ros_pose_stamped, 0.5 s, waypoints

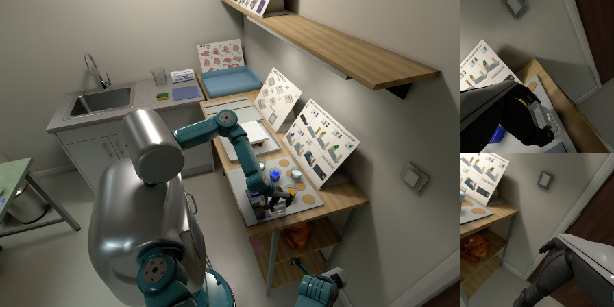R 495 -293 1027, 0 28 -96, 100 2 0, 71, tips 15 -12 123, 16 105 124, 6 43 74. L 503 45 964, 0 0 -100, -100 -10 0, 55, tips 15 -12 124, 21 -82 125, 4 -82 125. Base. Camera 183 -503 1832, 16 73 -66, 96 -26 -6
right_pose: {position: {x: 0.4946, y: -0.2925, z: 1.0265}, orientation: {x: -0.692, y: -0.709, z: -0.098, w: 0.099}}
right_gripper: {position: 0.0712}
right_thumb: {thumb_x: 0.0154, thumb_y: -0.0119, thumb_z: 0.1231}
right_index: {index_x: 0.0158, index_y: 0.1053, index_z: 0.1238}
right_middle: {middle_x: 0.0059, middle_y: 0.0433, middle_z: 0.0742}
left_pose: {position: {x: 0.5029, y: 0.0455, z: 0.9639}, orientation: {x: -0.740, y: 0.673, z: 0.001, w: 0.000}}
left_gripper: {position: 0.0554}
left_thumb: {thumb_x: 0.0151, thumb_y: -0.0117, thumb_z: 0.1240}
left_index: {index_x: 0.0209, index_y: -0.0817, index_z: 0.1251}
left_middle: {middle_x: 0.0044, middle_y: -0.0824, middle_z: 0.1254}
base: {forward: 0.0000, left: 0.0000, turn_left: 0.000}

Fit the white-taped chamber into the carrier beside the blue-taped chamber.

right_pose: {position: {x: 0.4946, y: -0.2925, z: 1.0266}, orientation: {x: -0.692, y: -0.709, z: -0.098, w: 0.099}}
right_gripper: {position: 0.0707}
right_thumb: {thumb_x: 0.0152, thumb_y: -0.0119, thumb_z: 0.1233}
right_index: {index_x: 0.0155, index_y: 0.1047, index_z: 0.1240}
right_middle: {middle_x: 0.0059, middle_y: 0.0433, middle_z: 0.0741}
left_pose: {position: {x: 0.5029, y: 0.0454, z: 0.9641}, orientation: {x: -0.740, y: 0.673, z: 0.001, w: 0.000}}
left_gripper: {position: 0.0356}
left_thumb: {thumb_x: 0.0177, thumb_y: -0.0430, thumb_z: 0.1176}
left_index: {index_x: 0.0204, index_y: -0.0617, index_z: 0.1221}
left_middle: {middle_x: 0.0044, middle_y: -0.0712, middle_z: 0.1231}
base: {forward: 0.0000, left: 0.0001, turn_left: 0.000}
